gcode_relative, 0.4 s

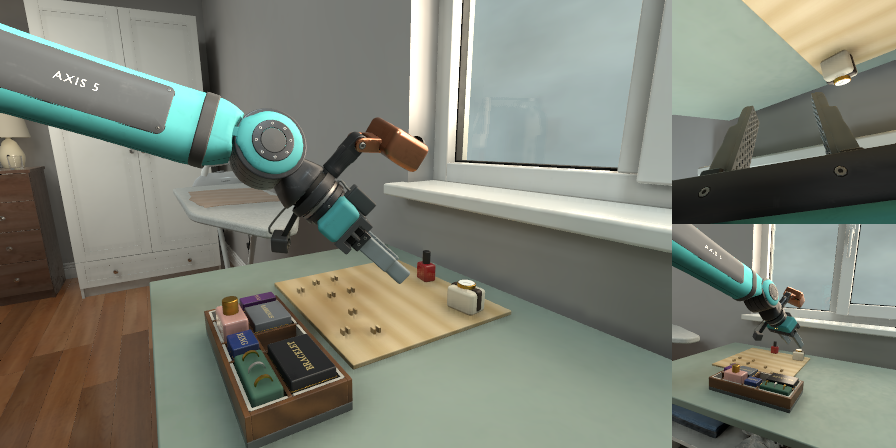R 877 -13 129, 71 -13 -70, 18 98 0, 51. Camera 685 -451 297, 24 94 -23, 97 -26 -3

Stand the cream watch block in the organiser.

G91 G1 X83.9 Y34.3 Z-8.8 A0.1 B0.7 C-14.2 S50.9
